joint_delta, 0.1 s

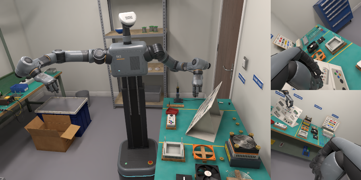R joints 45 95 -44 70 -39 89 108, 501 -418 434, -12 15 -98, 43 90 8, 0, tips 24 44 80, 24 48 124, 6 44 75, -13 40 67. L joints -39 33 51 121 -101 76 143, 308 459 260, 5 -1 -100, -98 19 -5, 9, tips 17 -31 123, 24 -56 125, 6 -57 124, -14 -43 57. Torso joints 768. Base. Camera 1527 118 910, -90 -5 -44, -2 100 -8

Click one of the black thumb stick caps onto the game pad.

R500500500500500500501500t499499500i500499500m500500501r500500500 L498490464501509496442491t501493498i499506498m500502499r500500500 B500500500
